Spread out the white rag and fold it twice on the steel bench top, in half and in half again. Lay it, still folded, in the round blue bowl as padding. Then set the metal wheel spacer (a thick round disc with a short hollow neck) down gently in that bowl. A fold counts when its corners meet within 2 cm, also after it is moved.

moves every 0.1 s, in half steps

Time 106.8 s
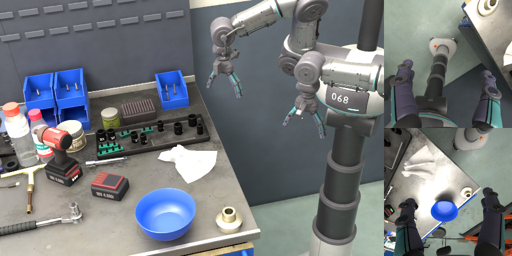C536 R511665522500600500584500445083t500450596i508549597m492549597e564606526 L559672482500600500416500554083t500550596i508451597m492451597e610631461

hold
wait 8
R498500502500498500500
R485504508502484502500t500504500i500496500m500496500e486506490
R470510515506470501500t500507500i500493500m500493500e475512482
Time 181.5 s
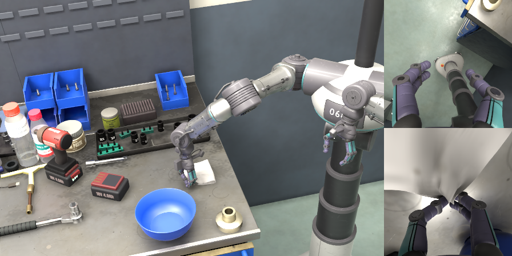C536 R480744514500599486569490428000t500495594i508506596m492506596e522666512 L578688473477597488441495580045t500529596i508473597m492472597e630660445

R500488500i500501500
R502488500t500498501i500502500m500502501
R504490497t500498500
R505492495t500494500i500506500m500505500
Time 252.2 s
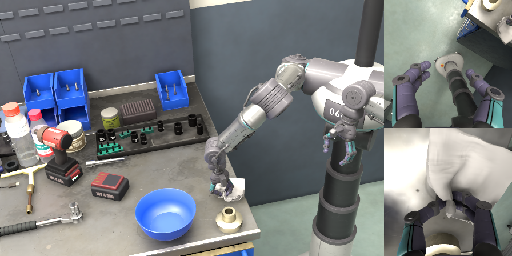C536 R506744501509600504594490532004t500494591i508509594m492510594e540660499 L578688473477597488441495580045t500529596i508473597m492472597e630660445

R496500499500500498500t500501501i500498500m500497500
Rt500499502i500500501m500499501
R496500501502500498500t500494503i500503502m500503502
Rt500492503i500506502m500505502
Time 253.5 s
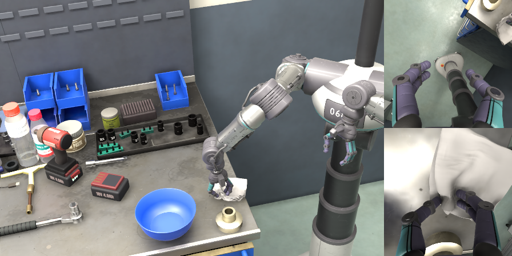C536 R505743501511599504594489532019t500486595i508516597m492516597e539661500 L578688473477597488441495580045t500529596i508473597m492472597e630660445

Rt500485502i500503500m500502500
R496506499498500502500t500485502i500503500m500502500
R496506499499500504500t500485502m500502500
R496506499499500504500t500485501i500503500m500503500
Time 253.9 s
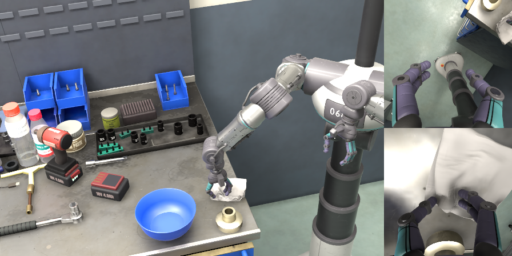C536 R504743500507600503594492532029t500479596i508519597m492518597e540660500 L578688473477597488441495580045t500529596i508473597m492472597e630660445

R496506499499498504500i500503500m500503500
R496506499t500487500i500504500m500504500
R496506499500500502500
Rt500491499i500498500m500499500
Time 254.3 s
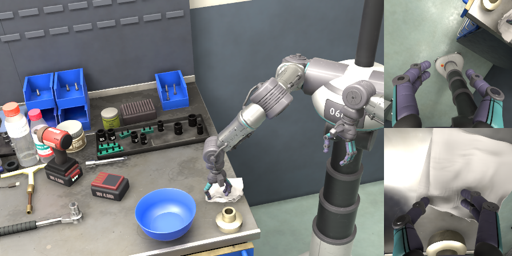C536 R503743500504600502594495533041t500470596i508522597m492521597e540660500 L578688473477597488441495580045t500529596i508473597m492472597e630660445

R500498502t500507500i500492499m500493499
R500480502t500517498i500487497m500487497
R500464500t500523496i500486496m500486496
R502458500t500502500i500508501m500508501
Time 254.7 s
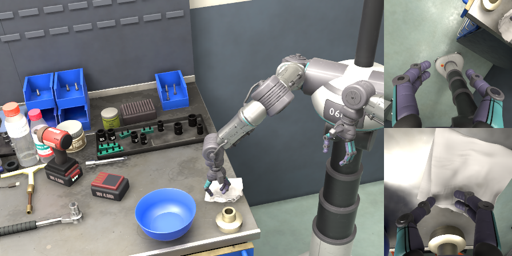C536 R503740500504600502594495533024t500478596i508513595m492513595e541657500 L577688473477597488441495580045t500529596i508473597m492472597e630660445

R502466500
R500482500
hold
hold
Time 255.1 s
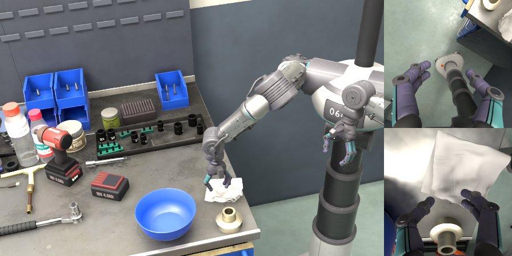C536 R503735500504600502594495532035t500476596i508523597m492523597e543655500 L578688473477597488441495580045t500529596i508473597m492472597e630660445

hold
R509518503499504496500t500497500i500503500m500503500
R517538505501506494500t500496500i500504500m500503500
R513540504501504496500t500497500
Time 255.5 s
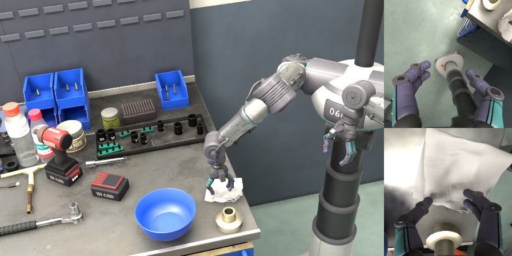C536 R505739500507600502595493530040t500474596i508525597m492525597e542657499 L578688473477597488441495580045t500529596i508473597m492472597e630660445

R504532501
R500518500
hold
hold
hold
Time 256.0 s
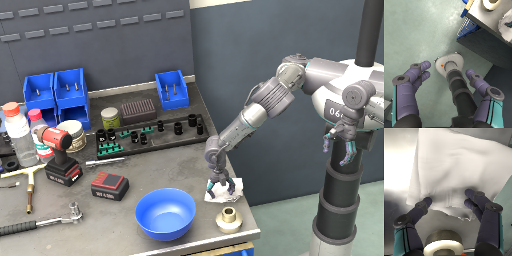C536 R505743500507600502595493530042t500474596i508527597m492526597e541660499 L578688473477597488441495580045t500529596i508473597m492472597e630660445

R498504500502500498500t500502500i500499500m500499500
Rt500507499i500494499m500494499
R496504501501500496500t500513498i500489498m500489498
R496504501t500519495i500485497m500485497
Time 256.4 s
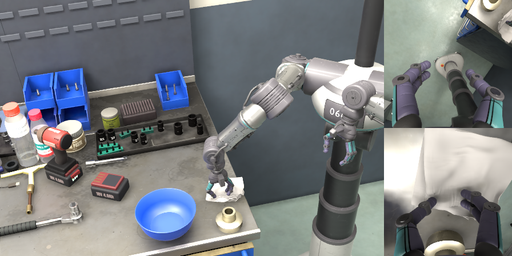C536 R505743500508600503595492530030t500480595i508522596m492521596e540660499 L578688473477597488441495580045t500529596i508473597m492472597e630660445

R496502501501500496500t500517495i500486497m500486497
R498500498t500509498i500491498
R496500499502500498500t500501501i500496500m500496500
R496500499502500498500t500498503i500500501m500499501
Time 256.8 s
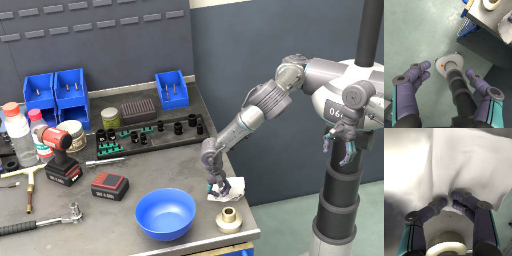C536 R504743500510599504595489530005t500493592i508509594m492509594e539662500 L578688473477597488441495580045t500529596i508473597m492472597e630660445

R496498499501500496500t500496503i500502502m500502502
R496498499t500494503i500504502m500504502
R496500501t500492503i500506502m500506502
R496502501500502498500t500492502
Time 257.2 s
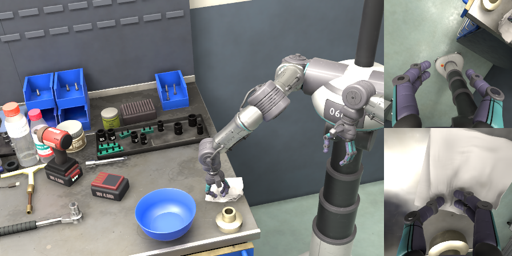C536 R503743500512599504595487530011t500490594i508513596m492512596e538662500 L578688473477597488441495580045t500529596i508473597m492472597e630660445

R498502500t500492502
Rt500491502
Rt500491503
Rt500491503
Rt500491503
R500502498503498491500t500489502i500502500m500502500
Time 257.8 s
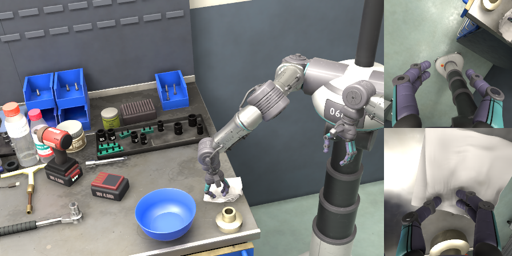C536 R503743500513599504595487529018t500486595i508516597m492515597e538662500 L578688473477597488441495580045t500529596i508473597m492472597e630660445

R500500498508498476500t500489502
R500500500508500474500t500488502i500503500m500503500
R503502504504500489500t500487501i500503500m500503500
R507502503500500500500t500487501i500503500m500503500
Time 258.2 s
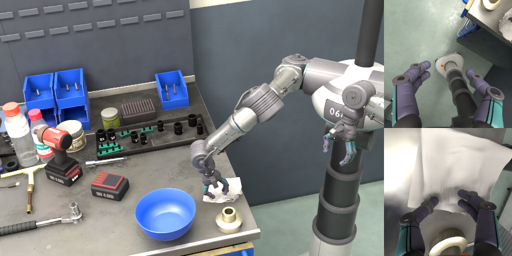C536 R503742500525597508592474529026t500481596i508518597m492518597e535665501 L578688473477597488441495580045t500529596i508473597m492472597e630660445

R507504503499500504500t500485501i500504500m500504500
R507504503499500504500
R507504503499500504500t500486500i500504500m500505500
R507504503499500504500
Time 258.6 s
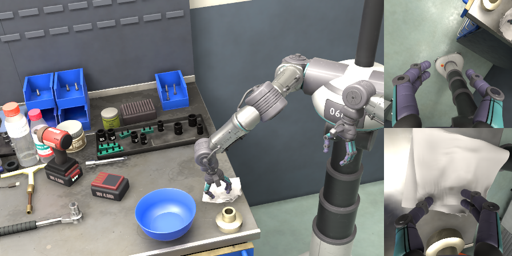C536 R504742500521598507593478529037t500474596i508522597m492522597e537663501 L578688473477597488441495580045t500529596i508473597m492472597e630660445

R507504503499500504500t500486499i500505500m500505500
R504506501497500509500t500490500m500503500
R504508499496500513500
R504508499494500515500t500497500i500501500
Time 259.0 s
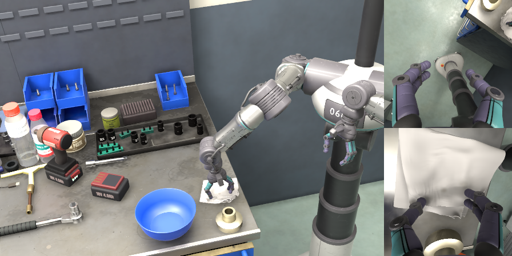C536 R505742500514599505594485529050t500465596i508526597m492526597e539661500 L578688473477597488441495580045t500529596i508473597m492472597e630660445

R502508502494500515500t500499500
R500508502496500513500t500501501
Rt500507501i500495500m500495500
Rt500516499i500490498m500490498
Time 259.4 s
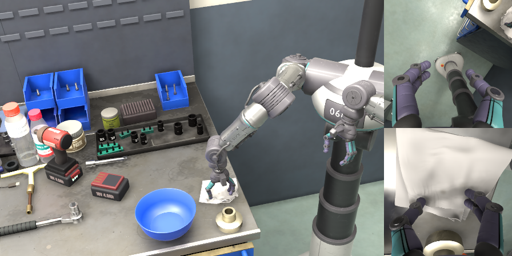C536 R505743500505600501595495530049t500465596i508526597m492525597e541659499 L578688473477597488441495580045t500529596i508473597m492472597e630660445

R498504500502500498500t500524497i500484497m500485497
R498504500t500522496i500486497m500486497
R498502500501500496500t500515497i500489498m500488498
R496500499t500506498i500494499m500494499
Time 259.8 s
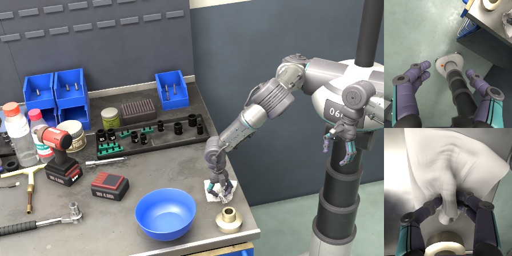C536 R505743500506600502595493530011t500489593i508511594m492510594e541660499 L578688473477597488441495580045t500529596i508473597m492472597e630660445

R496500499t500498501i500502501m500503501
R498500498500500498500t500492503i500508502m500509502
R498500498t500491504i500510503m500510503
R496502499502500498500i500506502m500506502
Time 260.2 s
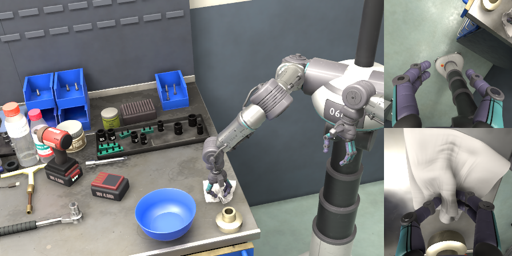C536 R504743500507600502595492530018t500485594i508515596m492515596e540661499 L578688473477597488441495580045t500529596i508473597m492472597e630660445

R496502501t500494502
R496504501t500499501i500498500m500499500
R496504499500500498500t500505499i500494499m500494499
R496504499t500509497i500490497m500490497
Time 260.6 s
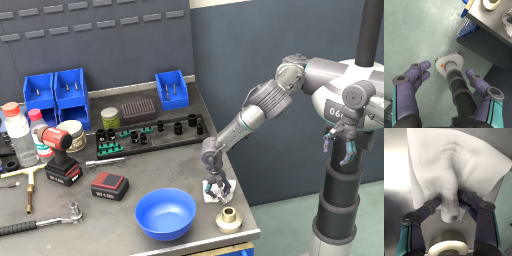C536 R503743500509600503595491530018t500487595i508516597m492516596e539661500 L578688473477597488441495580045t500529596i508473597m492472597e630660445

Rt500509497i500491497m500490497
Rt500504499i500495499m500495499
Rt500500501i500499500m500499500
Rt500499502i500500501m500500501
R500498500t500498502i500501501m500501501
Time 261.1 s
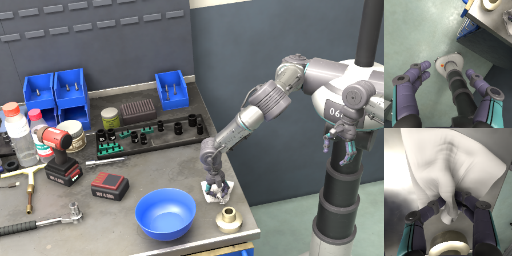C536 R503743500509600503595491530007t500492594i508510595m492510595e539662500 L578688473477597488441495580045t500529596i508473597m492472597e630660445

R500494500t500497502
R500492500
R500492500
R500490500
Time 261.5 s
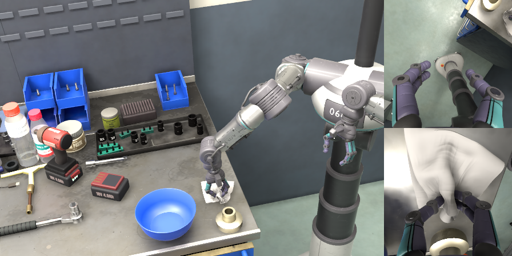C536 R503742500509600503595491529010t500489595i508511596m492511596e539661500 L578688473477597488441495580045t500529596i508473597m492472597e630660445

R500490500
R502490502
R502490502
R500492500i500501501m500501501
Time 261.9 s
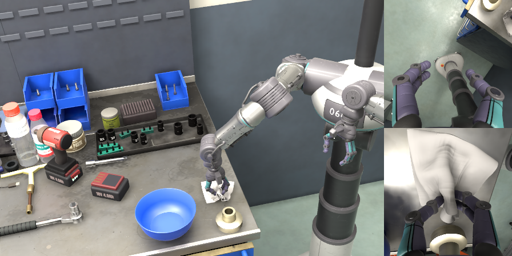C536 R503740500509600503595491530010t500489595i508511596m492511596e540659500 L578688473477597488441495580045t500529596i508473597m492472597e630660445

hold
Rt500499500
Ri500499500
Rm500499500
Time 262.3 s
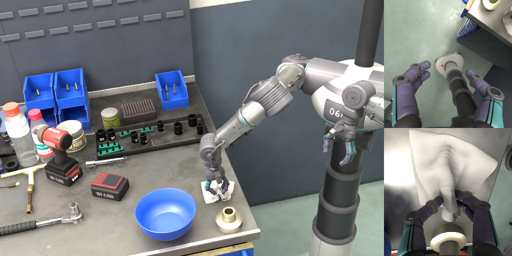C536 R503740500509600503595491530012t500488596i508512597m492512597e540659500 L578688473477597488441495580045t500529596i508473597m492472597e630660445

hold
hold
R500508502499502504500
R502516502498506511500t500501500
R502518502496506513500
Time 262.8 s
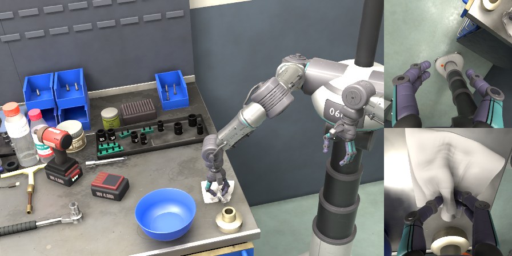C536 R503742500504600501596496527011t500488596i508511597m492511597e541660499 L578688473477597488441495580045t500529596i508473597m492472597e630660445

R500516502496506513500
R498510500t500498500i500502500m500502500
R496504501m500501500
R494504499t500494500i500506500m500505500
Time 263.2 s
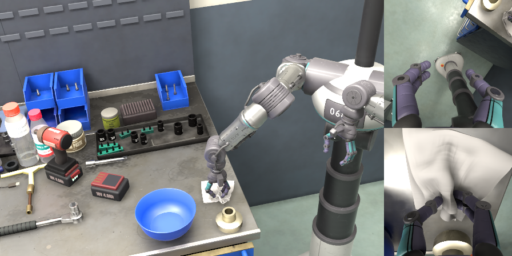C536 R502743500500600500597500525013t500488595i508512596m492512596e541660499 L578688473477597488441495580045t500529596i508473597m492472597e630660445

R494504499t500497501i500503501m500503501
R494502499t500494501i500506501m500506501
R494502499
R494504499t500492500i500508500m500508500
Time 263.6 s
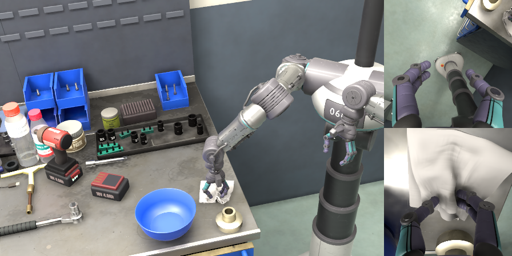C536 R501743499500600500597500525022t500483596i508516597m492516596e540660499 L578688473477597488441495580045t500529596i508473597m492472597e630660445

R494504499t500495500i500505500m500505501
R494504499t500493500i500507500m500508501
R494502499i500507500m500507501
R494502499t500492500i500510500m500510500
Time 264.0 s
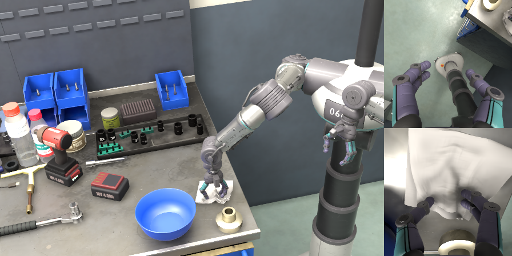C536 R500743499500600500597500525034t500476596i508522596m492522597e540661499 L578688473477597488441495580045t500529596i508473597m492472597e630660445

R494502499t500489499i500512499m500513499
Rt500488499i500513499m500515499
Rt500490499i500511499
Rm500508500
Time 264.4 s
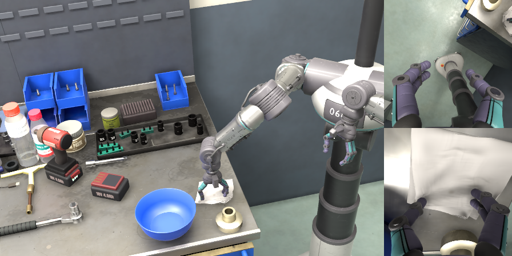C536 R499743499500600500597500525057t500466595i508534596m492534596e539661500 L578688473477597488441495580045t500529596i508473597m492472597e630660445

Rt500496500i500504500
Rt500506501i500495501m500495501
R500502500t500515500i500487501m500487501
Rt500522497i500482499m500481499
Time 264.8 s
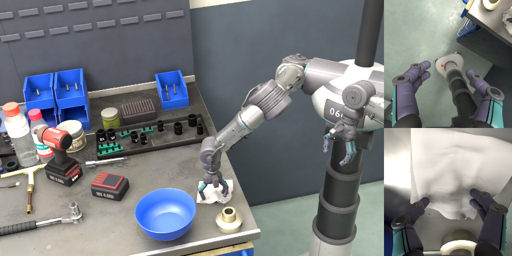C536 R499743499500600500597500525046t500473596i508530596m492531597e539661500 L578688473477597488441495580045t500529596i508473597m492472597e630660445

Rt500519497i500484499m500483499
Rt500513497i500488499m500488499
R500500500t500508499i500490499m500490499
R500482500t500503501i500494500m500494500
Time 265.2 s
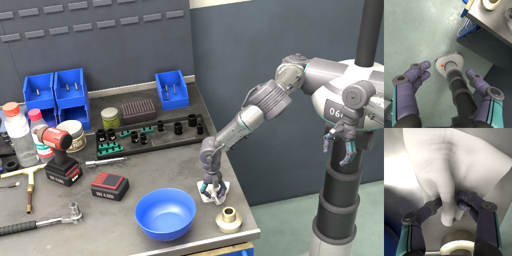C536 R499743499500600500597500525014t500490593i508515595m492515595e539661500 L578688473477597488441495580045t500529596i508473597m492472597e630660445

R500464500500500502500t500500501m500497500
R500470500t500499502i500499501m500499501
R500486500t500499501
Rt500499501e495492505
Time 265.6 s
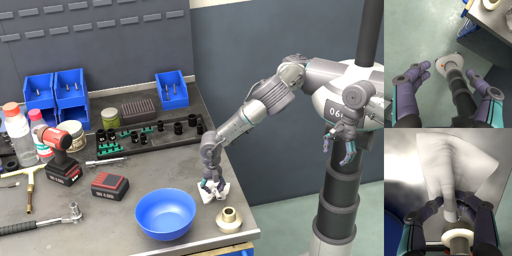C536 R499738499499600500597501525013t500489595i508513596m492513596e541658499 L578688473477597488441495580045t500529596i508473597m492472597e630660445

hold
hold
R504510501500500498500
R509520503501500496500t500498501i500501501m500501501
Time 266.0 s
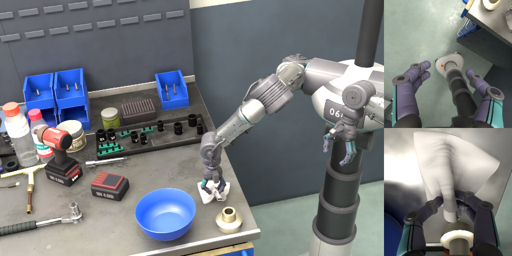C536 R500739499500600500597500525013t500489595i508513596m492513596e540658500 L578688473477597488441495580045t500529596i508473597m492472597e630660445

R509526505t500496501i500502501m500502501
R509524503502500498500t500496501
R502514502500500498500t500494500i500505500m500505500
R498504500t500498500i500501500m500501500
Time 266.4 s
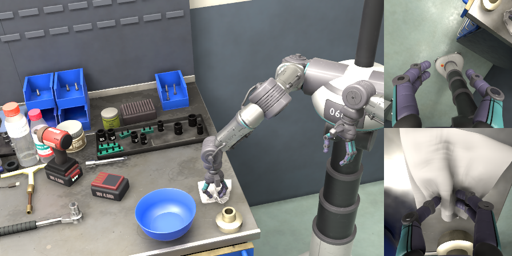C536 R501743500502600501597498525020t500484596i508516597m492515597e539660500 L578688473477597488441495580045t500529596i508473597m492472597e630660445

R496502499t500495500i500505500m500505500
R494502499i500503500
R494502499t500492500i500507500m500508500
R494502499t500495500i500504500m500505500
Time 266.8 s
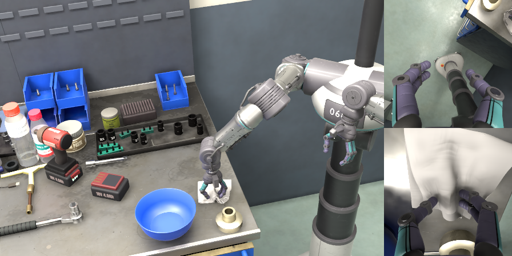C536 R499743499502600501597498525029t500479595i508520597m492520596e538661500 L578688473477597488441495580045t500529596i508473597m492472597e630660445

R494502499t500492500i500507500m500508500
R494502499
R494502499500500502500t500490500i500509500m500509500
R494500499t500493501i500507500
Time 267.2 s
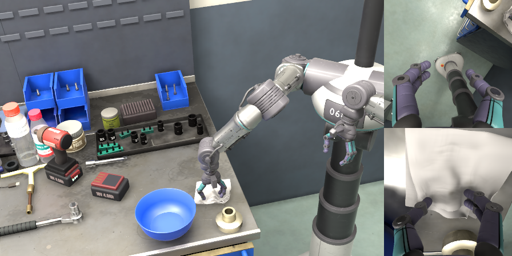C536 R498743499501600501597499525043t500472595i508527596m492527596e538662500 L578688473477597488441495580045t500529596i508473597m492472597e630660445

R494500499t500491500i500509499m500509500
R494500499t500493500
R496496499t500490500i500509500m500509500
R498488500t500492500i500503501
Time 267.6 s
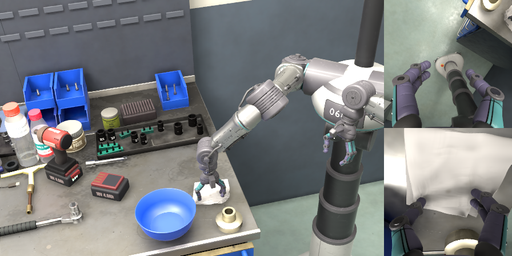C536 R497742499501600501597499525061t500463596i508536596m492536596e537662500 L578688473477597488441495580045t500529596i508473597m492472597e630660445

R500472500t500492499i500502501m500506500
R502462500t500498500i500501500m500502500
R500472500t500501500m500499500
Ri500501500
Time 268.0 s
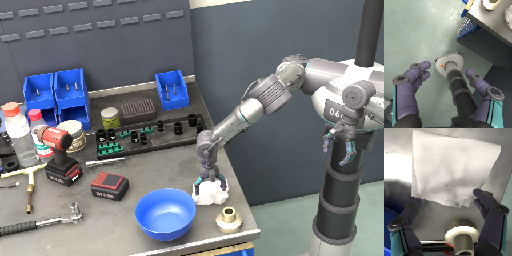C536 R497737498501600501597499525066t500460596i508537597m492538596e539658500 L578688473477597488441495580045t500529596i508473597m492472597e630660445

Rt500502500
hold
R500500500500502500500t500502500i500498500m500497500
R499500496500512502500t500505500i500494500m500494500
R497500494498524502500t500508500i500491500m500491500
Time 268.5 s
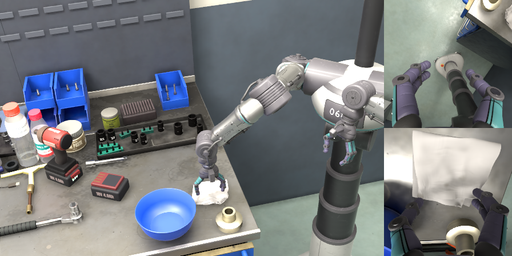C536 R497737498501600501597499523063t500462596i508536597m492536596e539658500 L578688473477597488441495580045t500529596i508473597m492472597e630660445

R497500492498530502500t500510500i500489500
R497500492500530502500t500509500i500495500m500494500
R496500490500530502500t500507500i500495500m500494500
R494500491500530502500t500497500m500497500
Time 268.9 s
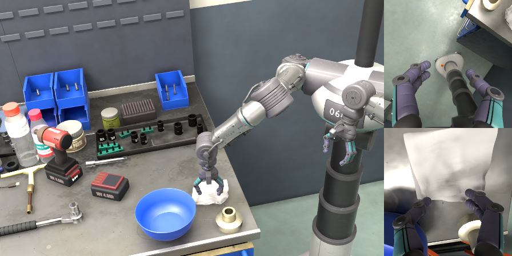C536 R496737496499600500600501499042t500473596i508527597m492527596e540660499 L578688473477597488441495580045t500529596i508473597m492472597e630660445

R495500493500530502500t500503500i500492499m500492500
R497500492501530504500t500501500i500499500m500499500
R497500492500528502500t500509499i500496500m500495500
R497502492500526502500t500501500i500502500m500501500
